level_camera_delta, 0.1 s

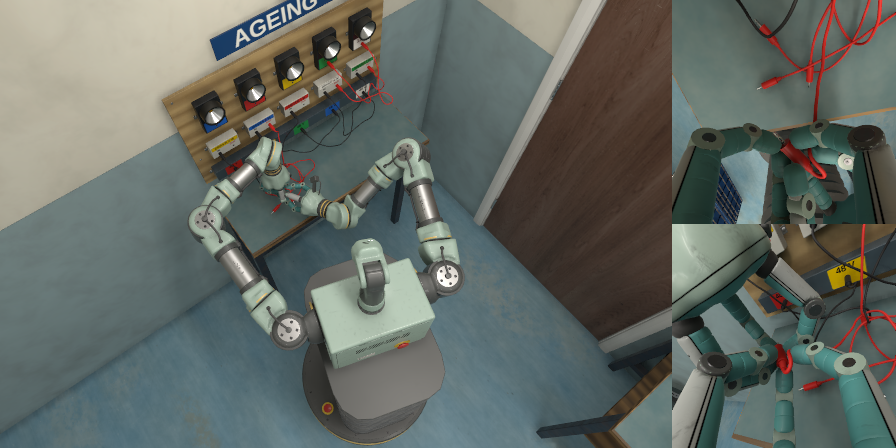R -215 1347 802, -83 22 51, 42 84 33, 15, tips 0 -15 145, 13 8 145, -14 8 146. L -239 1360 808, 0 100 0, 58 0 81, 7, tips 0 14 133, 8 -7 131, -7 -7 131. Base. Camera 2298, -3 89 45, 100 3 0

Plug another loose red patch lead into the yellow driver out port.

R500499499500500500510t500495502i506503503m497502501 L501500500500500500493t500495497i497504498m503504497 B500500500
